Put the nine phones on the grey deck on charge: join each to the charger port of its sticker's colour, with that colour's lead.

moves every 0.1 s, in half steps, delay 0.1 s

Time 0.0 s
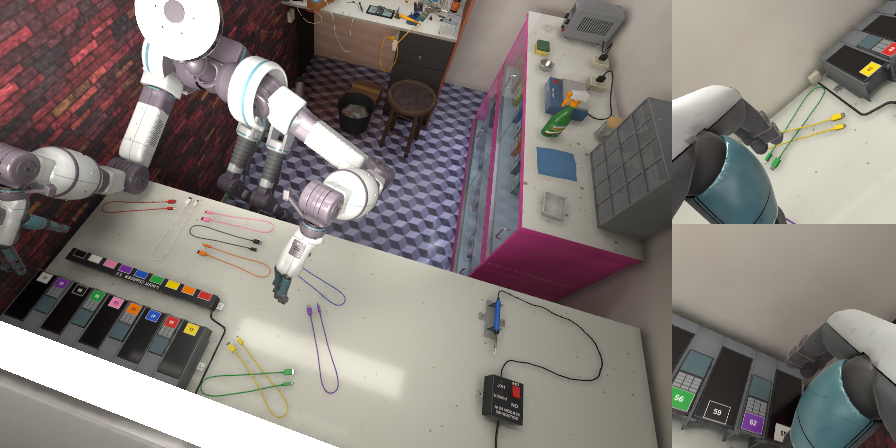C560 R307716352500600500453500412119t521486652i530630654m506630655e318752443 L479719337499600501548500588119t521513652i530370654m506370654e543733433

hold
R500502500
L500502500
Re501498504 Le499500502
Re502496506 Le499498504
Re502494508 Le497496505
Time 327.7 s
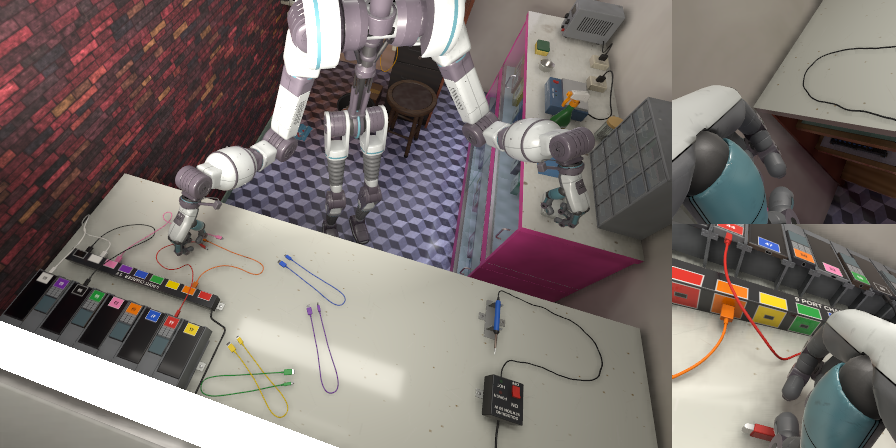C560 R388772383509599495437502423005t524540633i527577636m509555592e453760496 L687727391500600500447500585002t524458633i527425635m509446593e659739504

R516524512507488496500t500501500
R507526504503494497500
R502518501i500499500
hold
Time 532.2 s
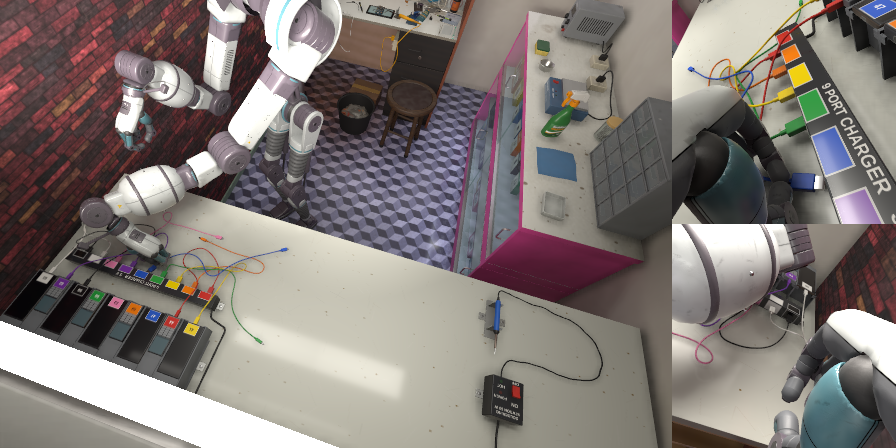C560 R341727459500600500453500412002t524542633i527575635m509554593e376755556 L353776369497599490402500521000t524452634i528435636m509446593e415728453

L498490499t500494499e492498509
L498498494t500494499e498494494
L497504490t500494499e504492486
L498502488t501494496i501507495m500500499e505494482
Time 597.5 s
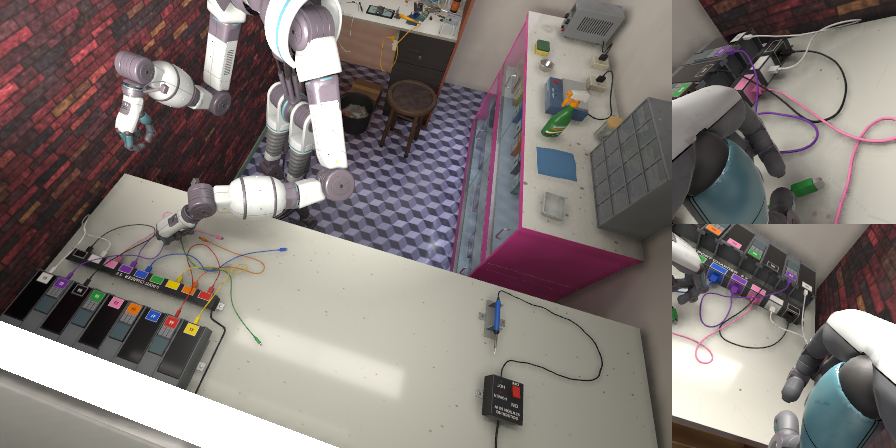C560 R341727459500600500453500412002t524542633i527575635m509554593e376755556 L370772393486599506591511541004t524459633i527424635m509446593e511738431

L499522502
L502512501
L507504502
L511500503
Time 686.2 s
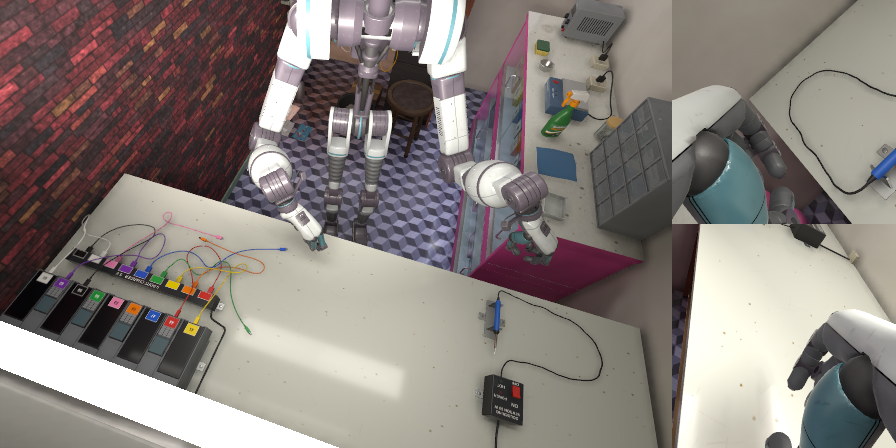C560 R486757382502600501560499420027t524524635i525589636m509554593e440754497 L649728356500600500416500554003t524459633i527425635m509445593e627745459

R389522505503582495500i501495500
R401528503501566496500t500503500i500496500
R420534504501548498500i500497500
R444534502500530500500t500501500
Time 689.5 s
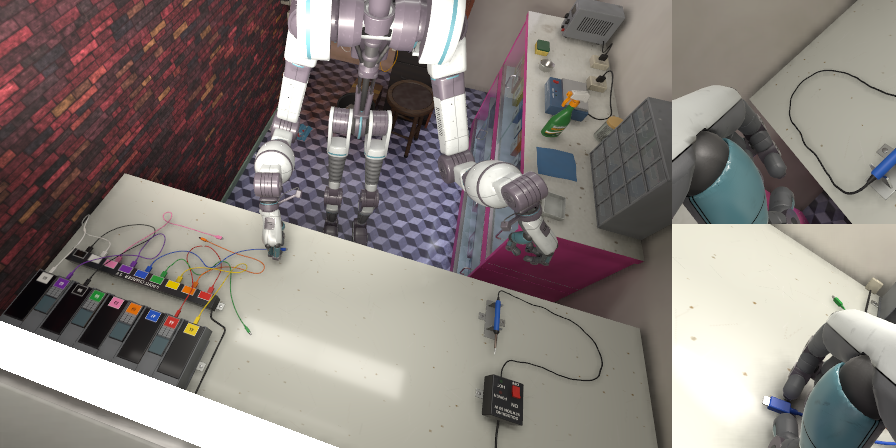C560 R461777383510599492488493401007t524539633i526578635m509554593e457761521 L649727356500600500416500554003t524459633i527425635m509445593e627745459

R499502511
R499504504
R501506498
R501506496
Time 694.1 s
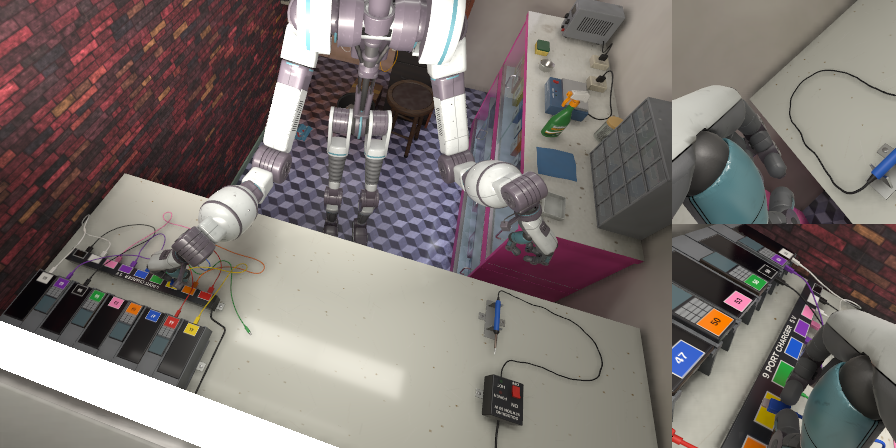C560 R382758343496599490405499531000t524543633i527570636m509556579e452735447 L649727356500600500416500554003t524459633i527425635m509445593e627745459

R476522441499514502500e499436435
R484514455
R492510473
R496504489
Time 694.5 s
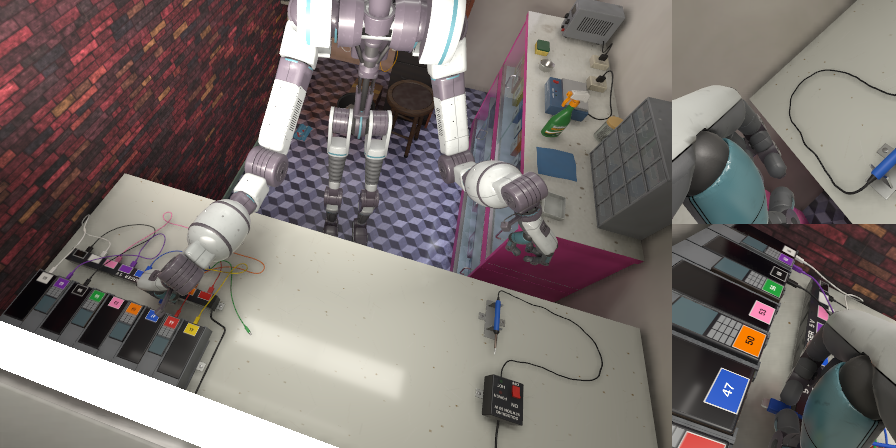C560 R377762331494599490408498539000t524543633i527570636m509556579e451719431 L649728356500600500416500554003t524459633i527425635m509445593e627745459

hold
hold
hold
R500502494497500497500
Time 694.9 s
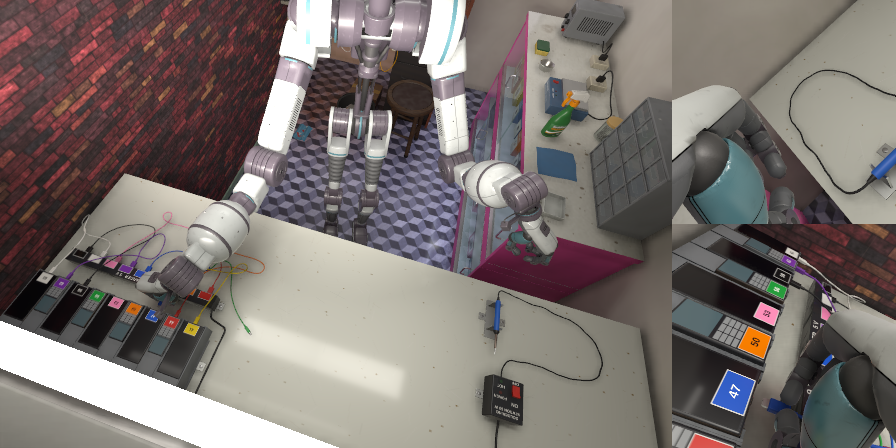C560 R376762330493599490408498539000t524543633i527570636m509556579e451719431 L649727356500600500416500554003t524459633i527425635m509445593e627745459

R499502490495498491500
R497500490
R496500495
R499502498
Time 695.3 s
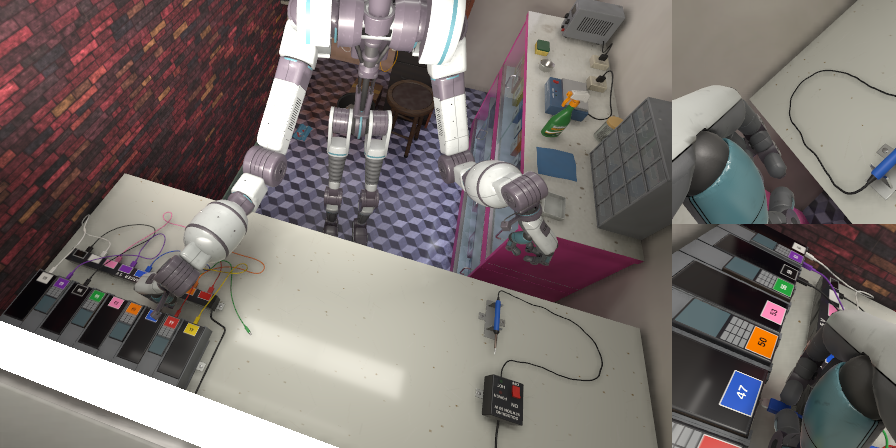C560 R376763328497599488408502538000t524543633i527570636m509556579e450718430 L649727356500600500416500554003t524459633i527425635m509445593e627745459

hold
hold
hold
hold
R500502500501500504500
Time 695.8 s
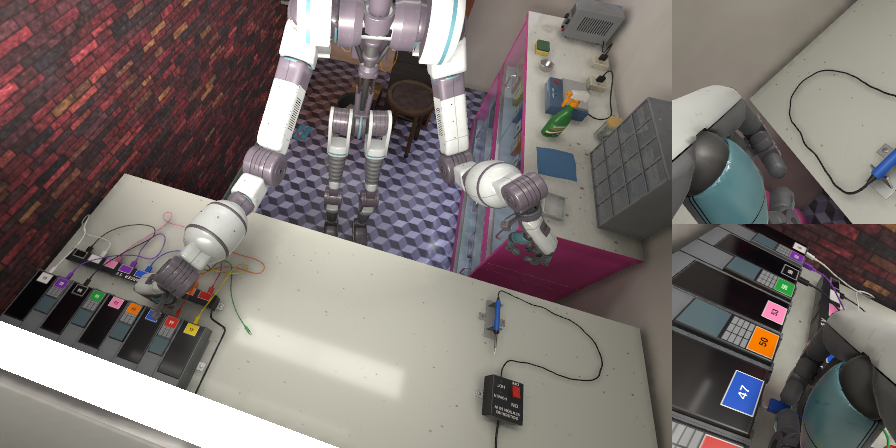C560 R376763328497599488408502538000t524543633i527570636m509556579e450718430 L649727356500600500416500554003t524459633i527425635m509445593e627745459

R500504500503500510500
hold
hold
hold
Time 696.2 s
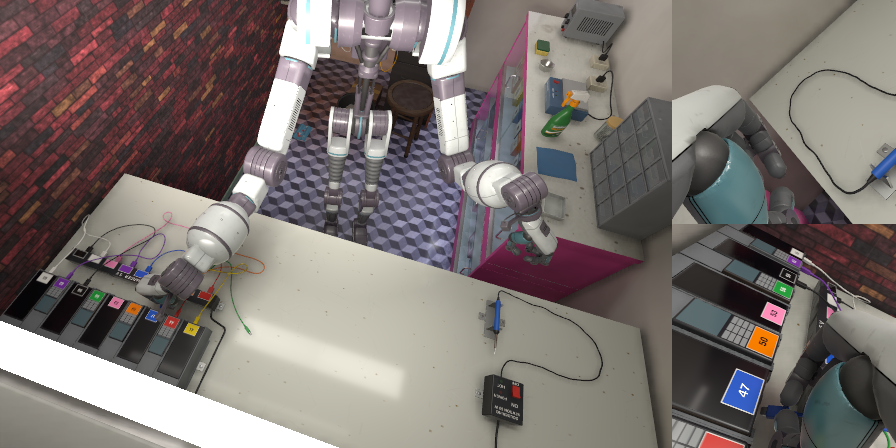C560 R376763328493599489408498538000t524543633i527570635m509556579e451718430 L649727356500600500416500554003t524459633i527425635m509445593e627745459

hold
hold
hold
hold
R507482515
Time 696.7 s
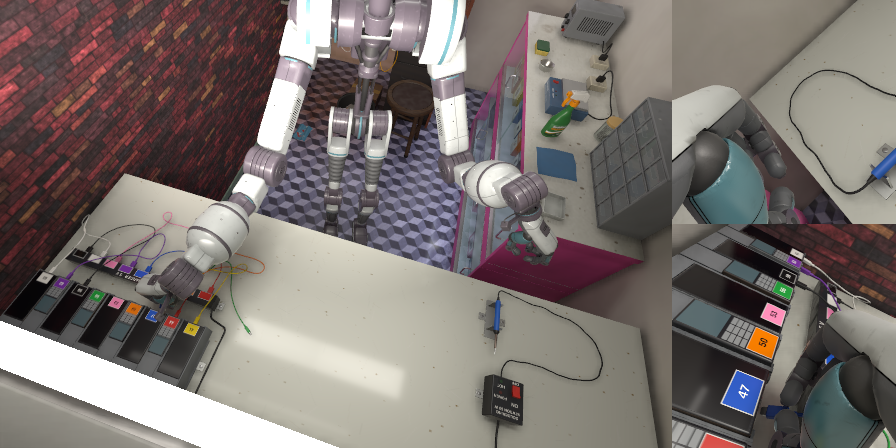C560 R376763328493599489408498538000t524543633i527570635m509556579e451718430 L649727356500600500416500554003t524459633i527425635m509445593e627745459

R516464533500498500500t501509496i502491495
R532454549500490500500t501508496
R548456563500480500500t501507497i502492496
R563466569502470499500
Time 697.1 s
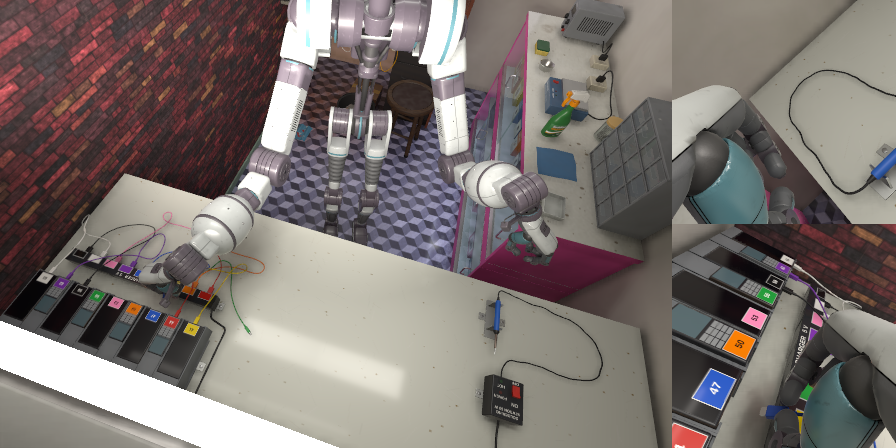C560 R381756336494599488406498534000t524543633i528570636m509556579e453725436 L649727356500600500416500554003t524459633i527425635m509445593e627745459

R569476569502460499500i501493496
R571480568502452499500
R572484570504448499500e505564599
R574490570503444497500e482554606
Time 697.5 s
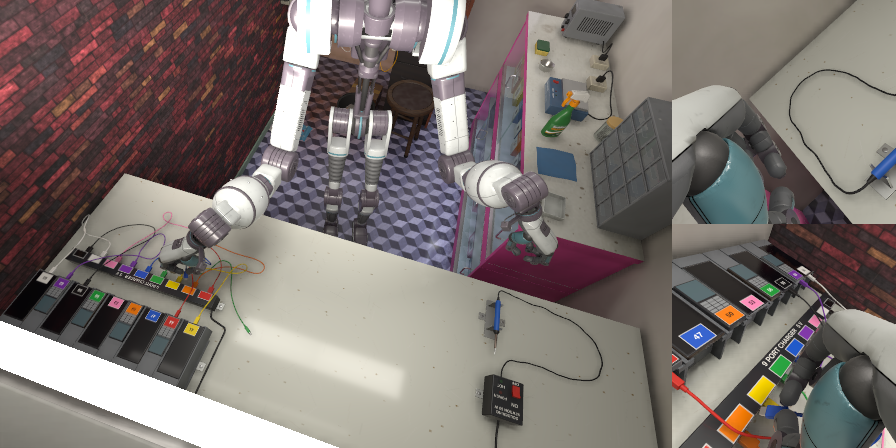C560 R395750351497599487400497504000t525543633i528570636m509556579e458742455 L649727356500600500416500554003t524459633i527425635m509445593e627745459

R575498567503440497500t500506497e475548608
R578512564503438497500e480544606
R580520557503436497500i501494496
R581528553503434497500
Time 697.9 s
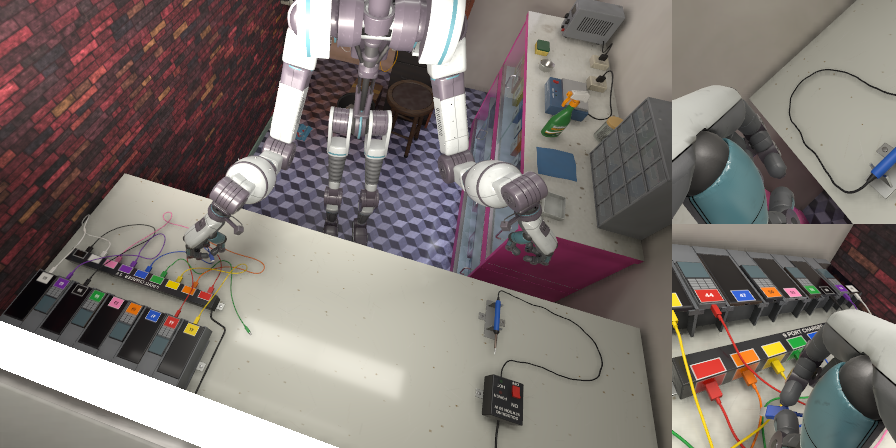C560 R411750365502599489408498461000t524543633i528570635m509556579e454753477 L649728356500600500416500554003t524459633i527425635m509445593e627745459

R580534549503436497500
R578538549501438498500
R580538549501442496500
R580540551503446497500
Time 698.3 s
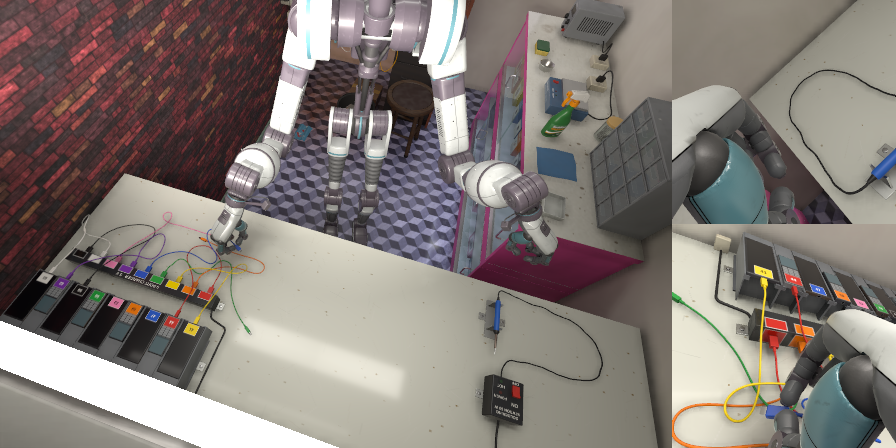C560 R428757376507600493435499424000t524543633i527570635m509556579e451758498 L649727356500600500416500554003t524459633i527425635m509445593e627745459

R579542547503450497500
R579550541501456498500
R575556533501466498500
R563556522501478498500
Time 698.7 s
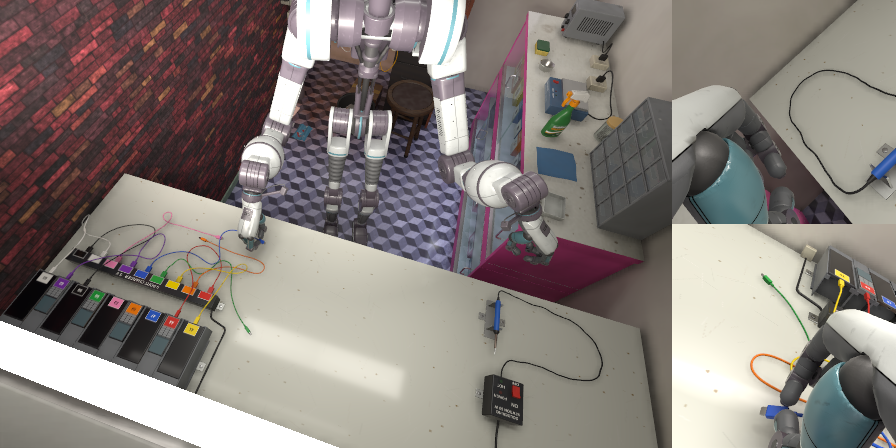C560 R445767386508600497464500407000t524543633i527570635m509556579e449759515 L649727356500600500416500554003t524459633i527425635m509445593e627745459

R550552512499488498500
R535542504499494498500
R521530502t501505498i501495498
R511516501t500502499i500499499
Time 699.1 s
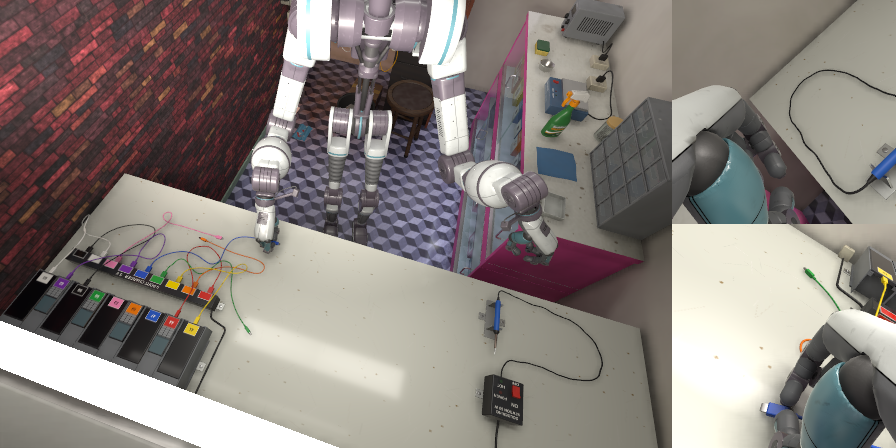C560 R455776388509600498472500404000t524543633i527570635m509556579e452760523 L649727356500600500416500554003t524459633i527425635m509445593e627745459

Rt500499500i500501500
hold
Rt500498501i500501500
Rt501498500
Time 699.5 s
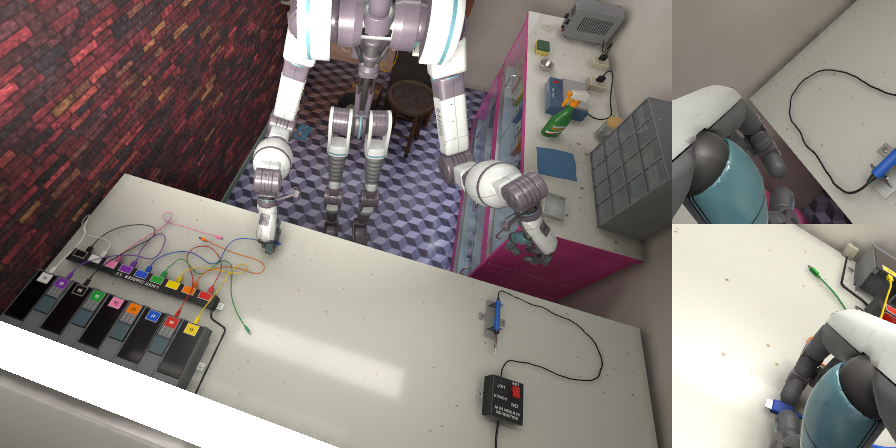C560 R456778388510599498472500404001t524542633i527571635m509556579e453761523 L649728356500600500416500554003t524459633i527425635m509445593e627745459

R500500500t500496500i499503500
Rt500494500i499507500m500499504
Rt500496500i499508500m500500507
Rt500500501i499507500m500500507
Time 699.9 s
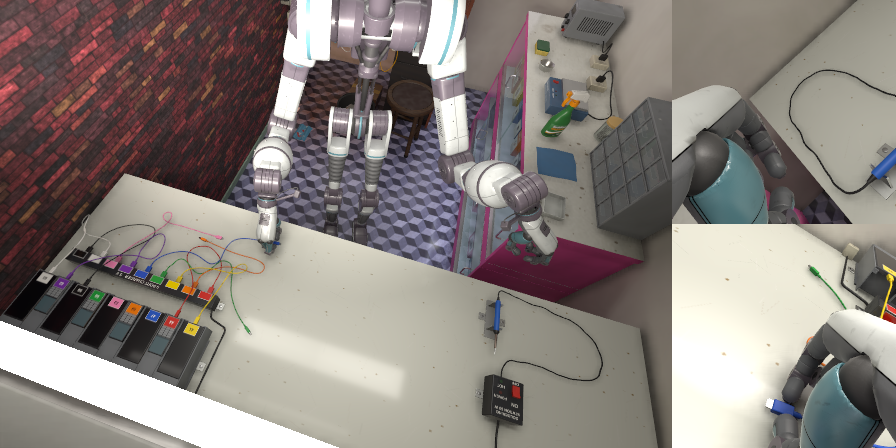C560 R456778388510599498472500404007t524537633i527576635m509555581e453761523 L649727356500600500416500554003t524459633i527425635m509445593e627745459

R500498500i500502500m500500507
R498484501t500501500m500499508
R492470500t501503498i501496499m500499504
R484462501t501505497i501494498m500500498
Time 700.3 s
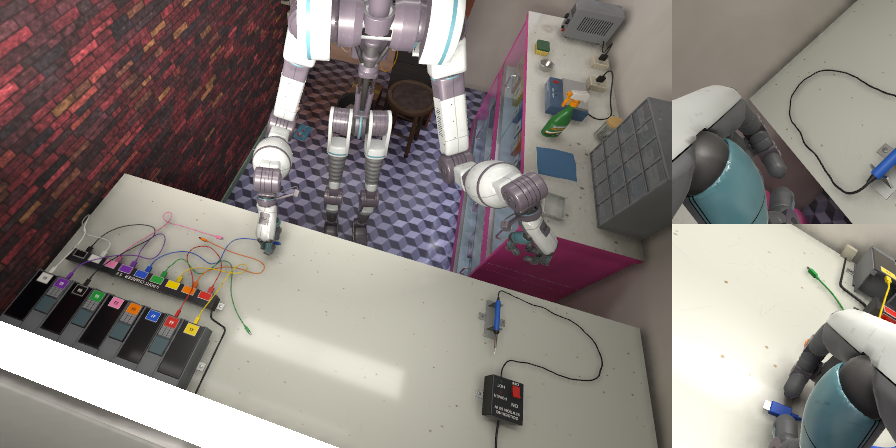C560 R455774388510599497472500404007t524538633i526579635m509554592e452760522 L649727356500600500416500554003t524459633i527425635m509445593e627745459

R476466505t500500501i500500501m500500501
R476474505t500499501i500500501
R480482504i499502501
R488490502t500499500
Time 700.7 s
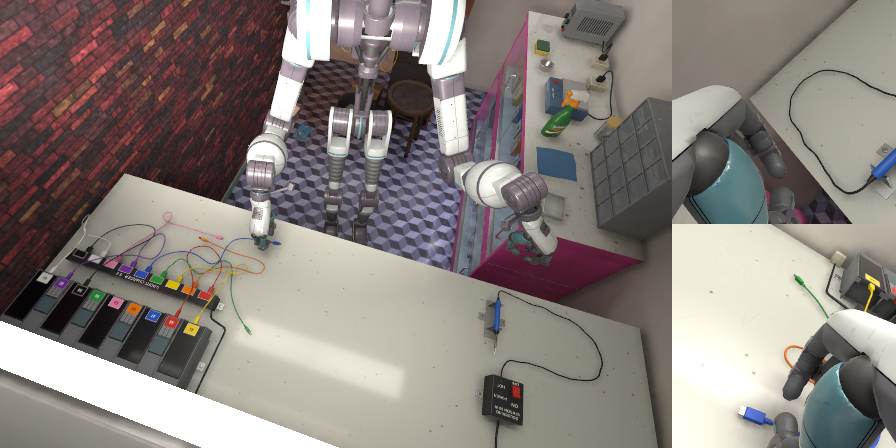C560 R450768389510599497472500404006t524540633i527577635m509554592e448759521 L649727356500600500416500554003t524459633i527425635m509445593e627745459

hold
hold
hold
R508510500498502499500
R518520499494502500500
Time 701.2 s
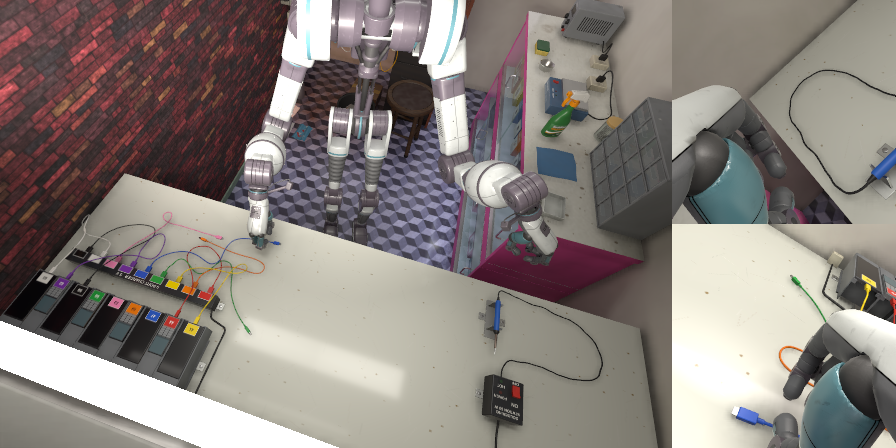C560 R450768389510599497472500404006t524539633i526578635m509554593e448759521 L649727356500600500416500554003t524459633i527425635m509445593e627745459

R523528499490502503500
R521530500490502503500
R515530500492502502500
R508528500
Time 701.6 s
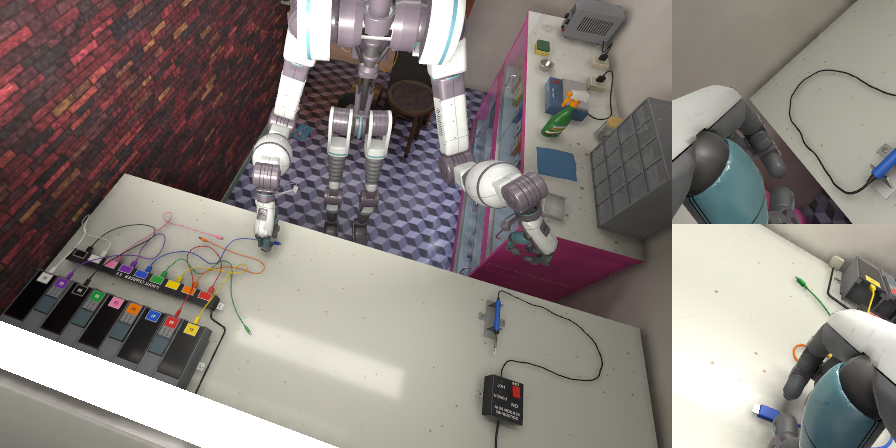C560 R454774389509599491471494405006t524539633i526578635m509554593e453761526 L650727356500600500416500554003t524459633i527425635m509445593e627745459

R504522499
R502516499
hold
Rt500500501
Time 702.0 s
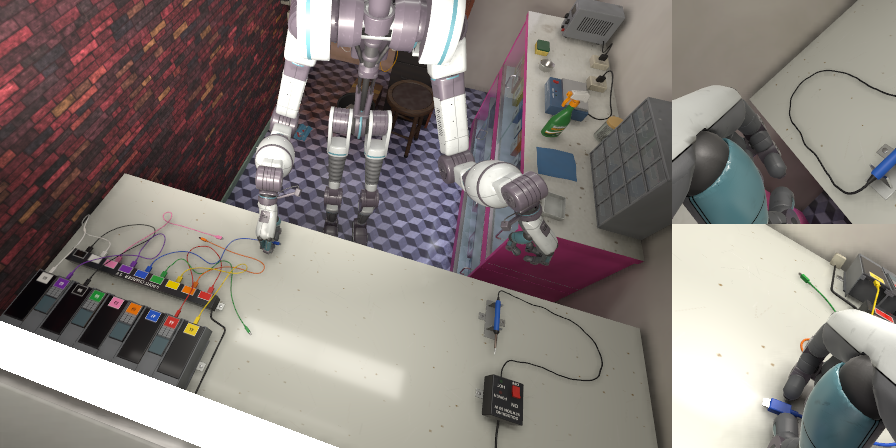C560 R455778389508599490470493405006t524539632i526578635m509554593e455761528 L649727356500600500416500554003t524459633i527425635m509445593e627745459

hold
Rt500499502
Rt500500501i500499500
Rt500504501i501495500
hold
Ri501495500
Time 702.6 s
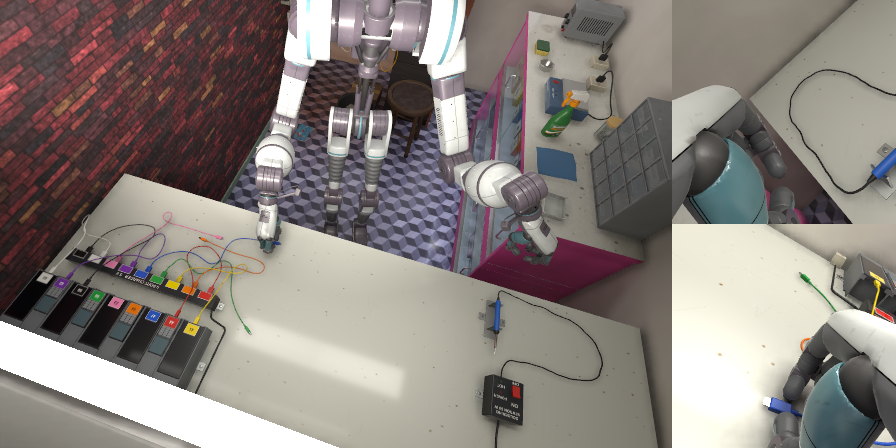C560 R455778389508599490470493405004t524540632i526576635m509554593e455761528 L649727356500600500416500554003t524459633i527425635m509445593e627745459

Rt500502500i500495500
Rt500502500i500495500
Rt500499500i500499499
Rt501504498i501495497m500500497
Rt501509496i502492495m500499496
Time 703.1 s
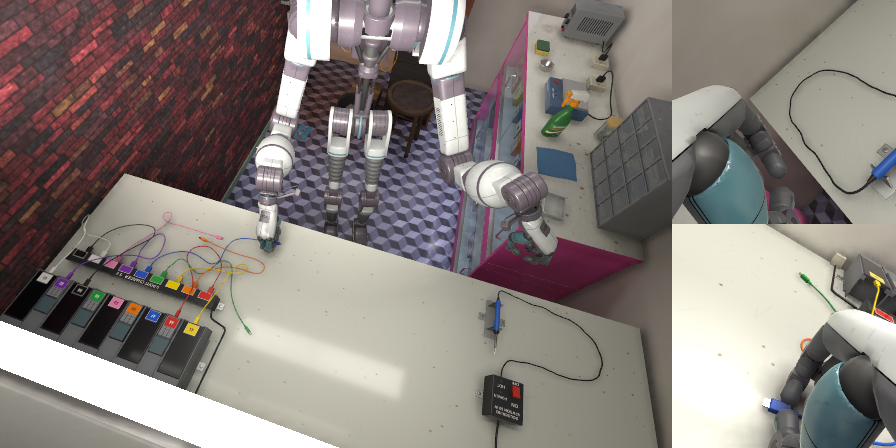C560 R455778389508599490470493405000t524543632i527571635m509554592e455761528 L649727356500600500416500554003t524459633i527425635m509445593e627745459

Rt501510496i502491495m500500496
Rt501511496i502489495m500500496
R500502500m500500496
R500500500m500500496
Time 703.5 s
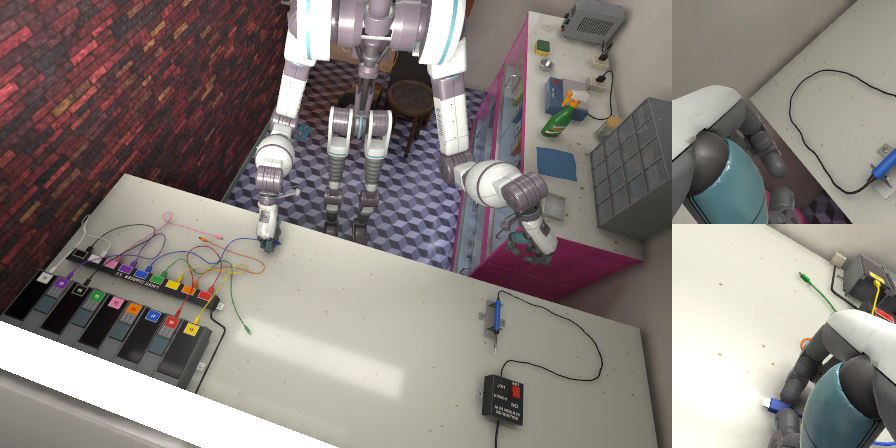C560 R455778389508599490470493405000t524544632i528571635m509554587e455761528 L649727356500600500416500554003t524459633i527425635m509445593e627745459

R500496500i502489494m500500496
R500488500
R500468500m500500496
R500456500
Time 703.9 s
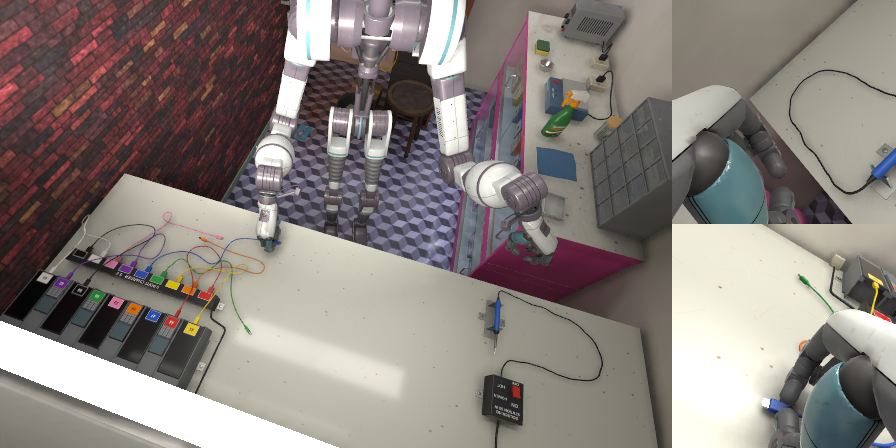C560 R455776389508599490470493405000t524544633i528571636m509554582e455761528 L649727356500600500416500554003t524459633i527425635m509445593e627745459

R502468499
Rm500502498
R500500500
hold
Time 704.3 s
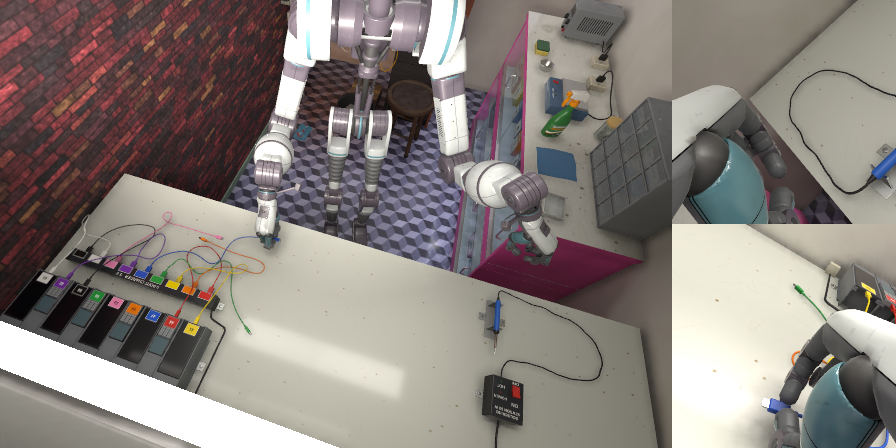C560 R455771389508599490470493405000t525544633i528571636m509555579e454761526 L649727356500600500416500554003t524459633i527425635m509445593e627745459

R498496499
R485484492500504500500
R469468482500510500500
R446452466499522498500
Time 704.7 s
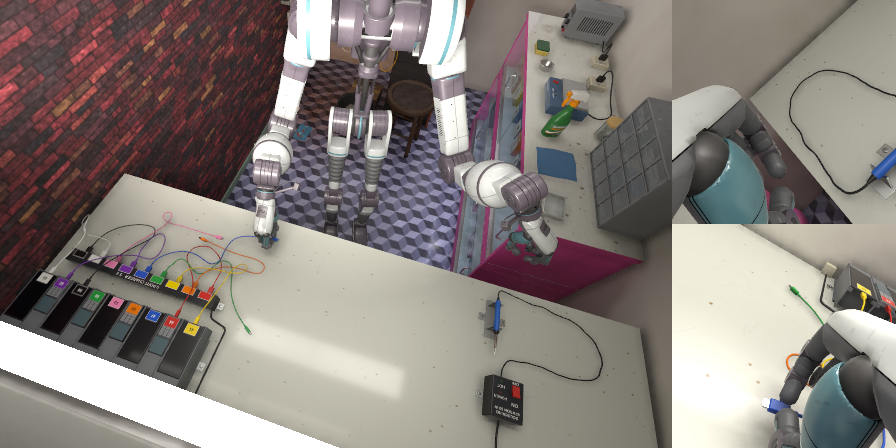C560 R453768388508599490468493405000t525544633i528571636m509556578e454761524 L649727356500600500416500554003t524459633i527425635m509445593e627745459

R425446454500534500500
R413448447500548500500
R407454443500560500500e518494396
R403460442502568501500e508484391
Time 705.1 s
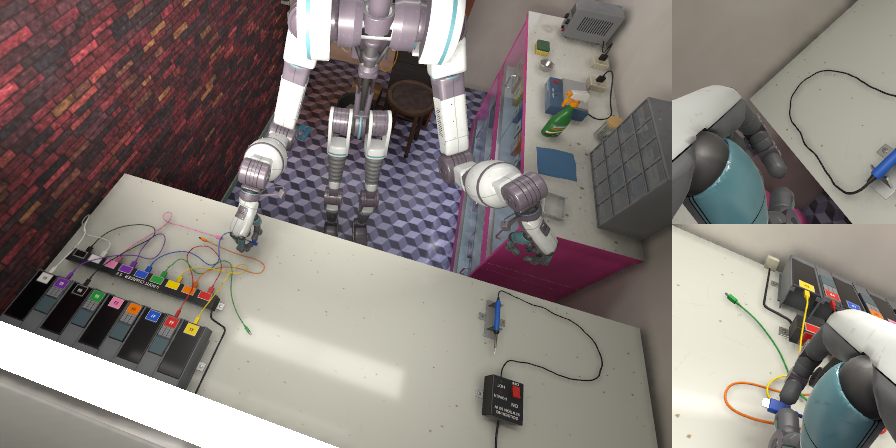C560 R437757378507599488443494418000t525544633i528571636m509556578e455761509 L649727356500600500416500554003t524459633i527425635m509445593e627745459

R400466441501574502500e484474392
R396478442501578502500e486468391
R391492444501578502500e503466386
R389498444499578502500e510458382
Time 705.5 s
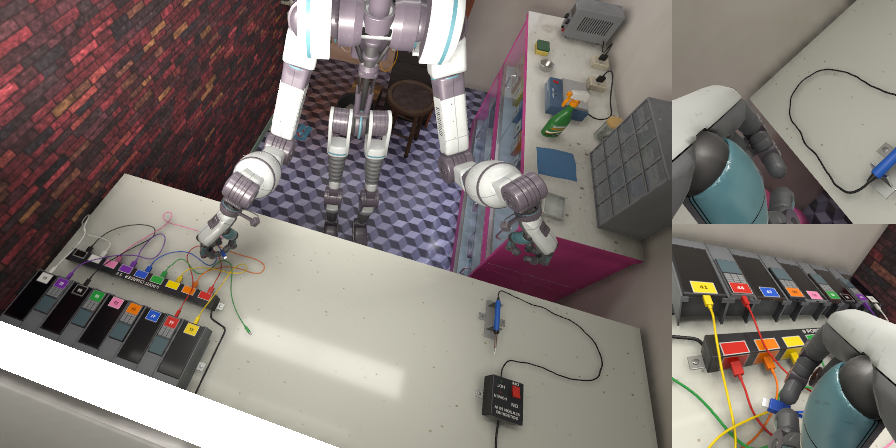C560 R415752365501599487409496460000t525544633i528571636m509556578e454756486 L649728356500600500416500554003t524459633i527425635m509445593e627745459

R391510445501578504500e505450386
R395520442501572504500
R399524437501566504500
R418532429501556502500
